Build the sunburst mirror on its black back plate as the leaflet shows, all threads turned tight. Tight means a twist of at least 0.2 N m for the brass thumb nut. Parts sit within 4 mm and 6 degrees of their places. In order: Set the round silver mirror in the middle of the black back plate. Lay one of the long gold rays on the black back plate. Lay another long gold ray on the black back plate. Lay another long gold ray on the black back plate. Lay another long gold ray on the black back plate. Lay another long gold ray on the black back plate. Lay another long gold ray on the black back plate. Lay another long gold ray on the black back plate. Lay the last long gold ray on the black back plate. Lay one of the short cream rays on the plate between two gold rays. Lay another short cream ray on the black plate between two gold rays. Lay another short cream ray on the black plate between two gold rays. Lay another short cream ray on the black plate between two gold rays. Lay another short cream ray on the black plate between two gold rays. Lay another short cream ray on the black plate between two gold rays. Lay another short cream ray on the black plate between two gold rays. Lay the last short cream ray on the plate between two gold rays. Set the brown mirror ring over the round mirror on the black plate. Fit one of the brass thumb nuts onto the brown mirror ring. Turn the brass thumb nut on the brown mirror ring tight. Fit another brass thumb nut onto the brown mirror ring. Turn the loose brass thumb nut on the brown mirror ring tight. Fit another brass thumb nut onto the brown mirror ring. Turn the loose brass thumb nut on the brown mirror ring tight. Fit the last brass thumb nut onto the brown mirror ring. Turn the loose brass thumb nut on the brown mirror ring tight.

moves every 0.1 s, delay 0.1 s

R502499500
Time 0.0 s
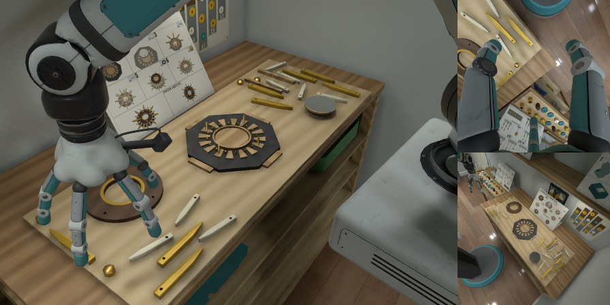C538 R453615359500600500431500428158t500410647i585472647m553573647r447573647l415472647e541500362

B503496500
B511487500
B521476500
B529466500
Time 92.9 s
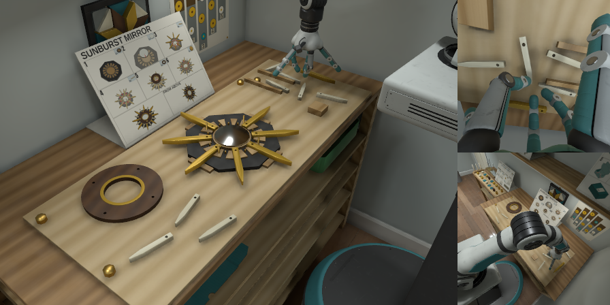C538 R568665575499600499483501599028t500479647i613464629m513518646r487518647l387463629e600523520

R527501532500534499500
R526505533500534500500
R525508531501534500500
R519512523501529500500
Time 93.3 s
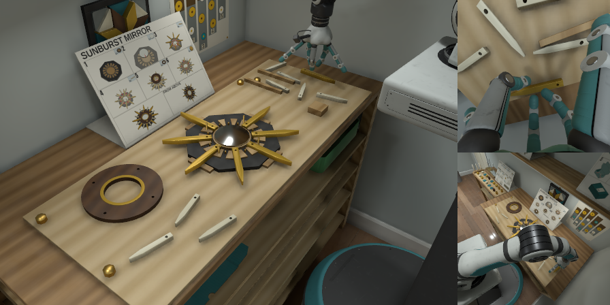C538 R581667592500600499542501591028t500479647i613464629m513518646r487518647l387463629e606528527

R512514515501523500500
R506509507501513500500
hold
R501499499
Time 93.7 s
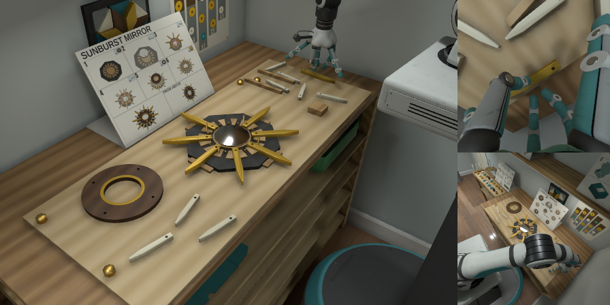C538 R585672598500600500566500575028t500479647i613464629m513518646r487518647l387463629e609535532

hold
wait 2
R500500498
hold
hold
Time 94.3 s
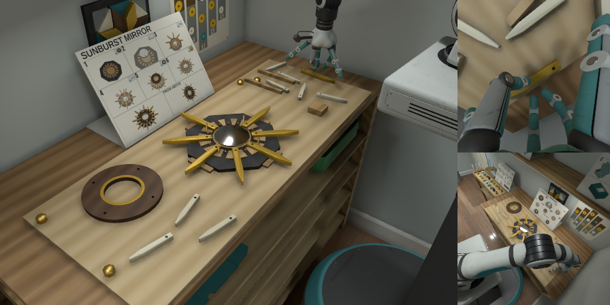C538 R585672598500600500566500576028t500479647i613464629m513518646r487518647l387463629e609535532

R500499499
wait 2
R500507499
R500514498
R500515498
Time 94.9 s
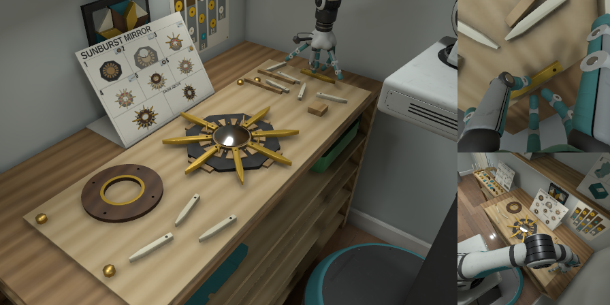C538 R585675597500600500566500576028t500479647i613464629m513518646r487518647l387463629e609536532

R500511499
R500505499
hold
R501499499
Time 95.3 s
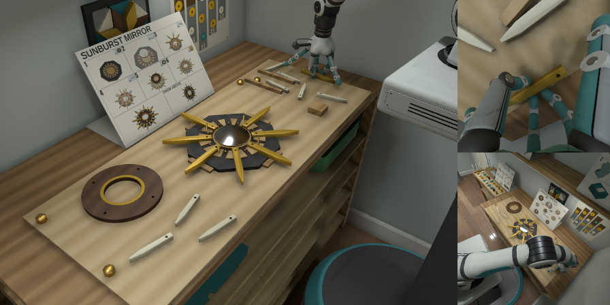C538 R585679597500600500566500576028t500479647i613464629m513518646r487518647l387463629e608539534

hold
Rt500503500m499498500r501498500
Rt500504500
Rt500504500m499498500r501498500
Rt500504500m499498500r501498500
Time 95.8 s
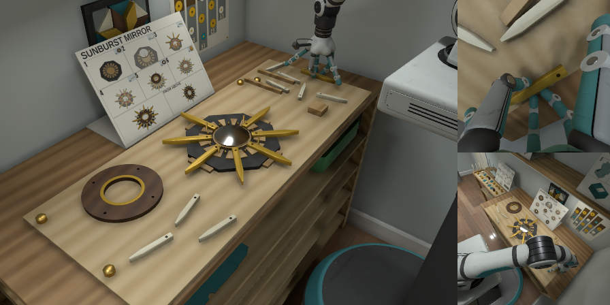C538 R585679597500600500566500576024t500482647i613464629m512516647r488516647l387463629e608539534

Rt500504500m498498500r501498500
Rt500504499r501498500
Rt500504499
Rm499498500r501498500
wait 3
R497489496500493500500
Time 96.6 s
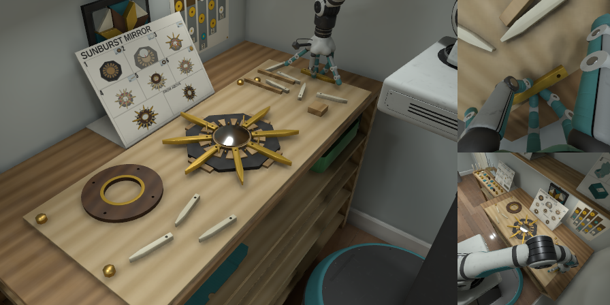C538 R585679597500600500566500576020t500485648i613464629m511516648r489516648l387463629e608539534

R492478492500485500500
R481474483500477500500
R470477474500472500500
R464482468500470500500
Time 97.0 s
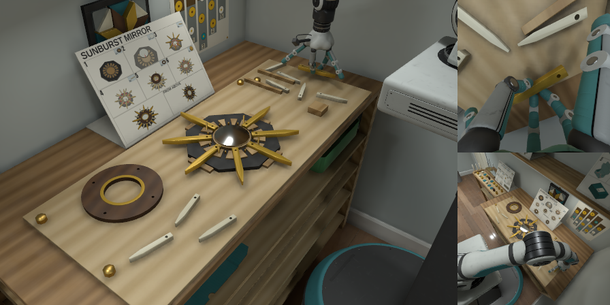C538 R581672593499600500548500588020t500485648i613464629m511516648r489516648l387463629e607533530

R462488465500469500500
R461493465499469500500
R460495465499469500500
R460497465500468500500
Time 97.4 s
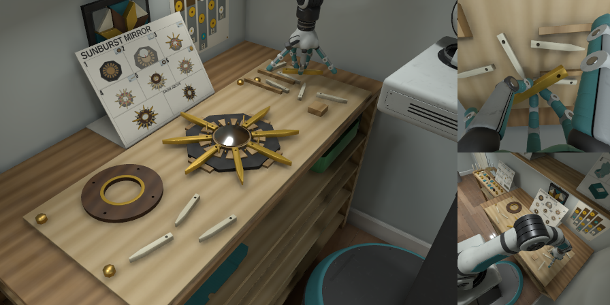C538 R564666579500600500503500600020t500485648i613464629m511516648r489516648l387463629e598526521

R460498465500468500500
R461499464500469500500
R461499465500469501500
R461499465499469501500
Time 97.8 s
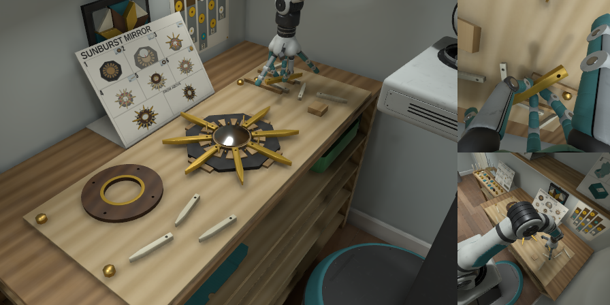C538 R546665563501600500456500590020t500485648i613464629m511516648r489516648l387463629e588524513

R461499465499469500500
R461499465500468500500
R461499465500468501500
R460499465499469501500
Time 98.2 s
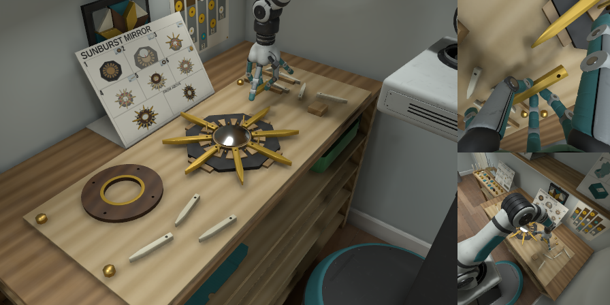C538 R528665548501600500419500558020t500485648i613464629m511516648r489516648l387463629e579525505

R461499465499469500500
R462499467500470500500
R464499468500471501500
R471498473500476501500
